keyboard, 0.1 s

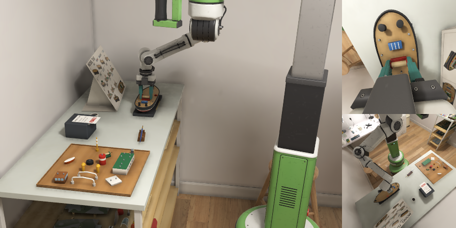R -120 769 2069, 0 100 0, -99 0 14, 43. Base. Camera 1692, 1 39 92, 100 -2 0

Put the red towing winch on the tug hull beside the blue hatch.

> z15
